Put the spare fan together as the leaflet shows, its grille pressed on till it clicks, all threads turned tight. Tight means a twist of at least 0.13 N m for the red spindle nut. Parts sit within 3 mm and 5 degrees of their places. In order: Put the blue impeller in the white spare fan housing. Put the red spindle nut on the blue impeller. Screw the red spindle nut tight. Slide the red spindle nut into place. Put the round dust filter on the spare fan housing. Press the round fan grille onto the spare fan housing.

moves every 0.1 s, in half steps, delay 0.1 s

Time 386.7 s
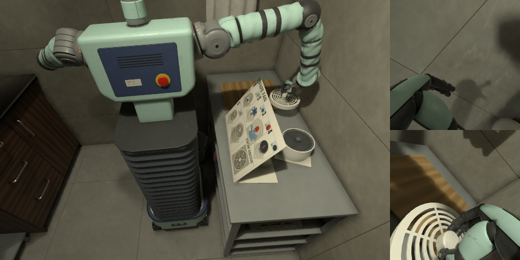C548 R612669453500600500496500600027t513519604i520558605m506560605e585560428 L399635508500600500508500400081t513510603i518411604m503411605e334602453

R502498395499512502500
R504496396499512502500
R504498396500512500500e503518490
R504498396498512499500
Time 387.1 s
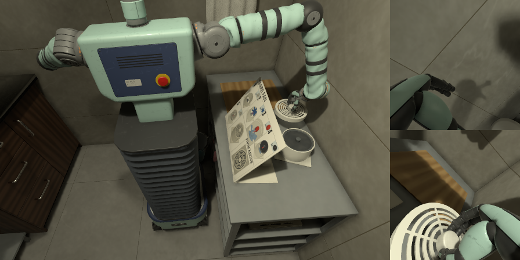C548 R613669430500600500505500600027t513519604i520558605m506560605e586562425 L399635508500600500508500400081t513510603i518411604m503411605e334602453

R501498397498512499500
R500496396500512500500t502509499i499495499
R497496397500514500500
R492498401500514500500
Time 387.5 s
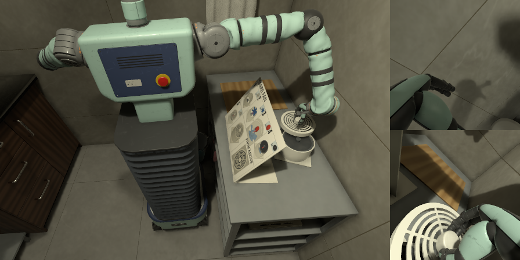C548 R613669410500600500514500599027t513519605i520558605m506560605e587568419 L399635508500600500508500400081t513510603i518411604m503411605e334602453

R484504424500512500500t501509498i500496499m499496499
R478510450498512499500t500507498i500497499m499497499
R484508475t500505499i500498500m500498500
R492500493t499504500m500499500
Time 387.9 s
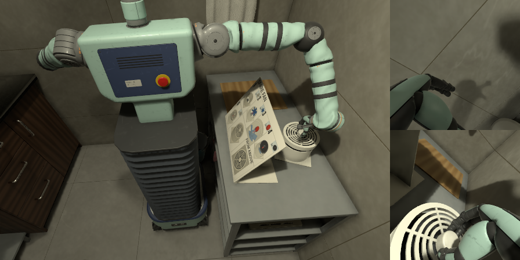C548 R610671395500600500523500597027t514519605i520558605m505560605e587573414 L399635508500600500508500400081t513510603i518411604m503411605e334602453

Rt500507499i499497499m500497499
Ri499496499
R498498499t500505499i500498499m500498499
R499504502t500504499
